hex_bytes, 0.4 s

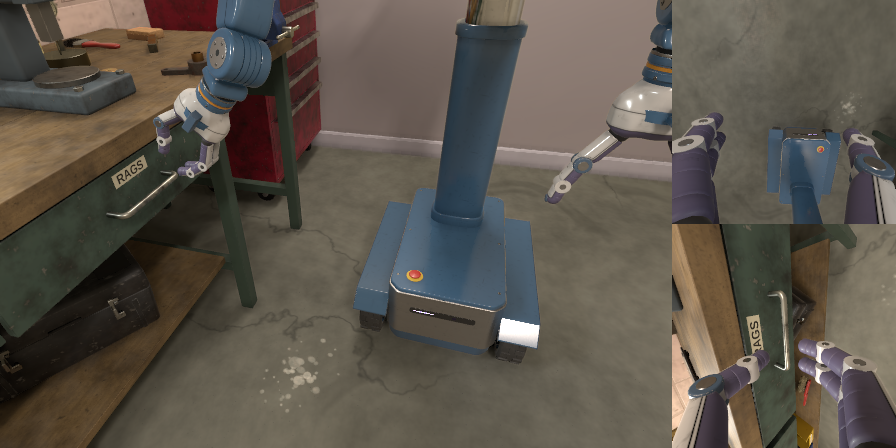R -295 323 656, -64 74 18, 71 67 -21, 31, tips 0 -25 145, 12 24 147, -12 24 147. L 350 286 426, -2 100 -5, -96 -1 30, 126, tips 0 75 145, 12 -74 147, -12 -74 147. Camera 1085, -2 59 81, 100 3 0

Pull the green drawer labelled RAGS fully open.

81C832B5780180D7E3C338007C980B80082F80880082F808800800800800800800000800800800800800800800800800
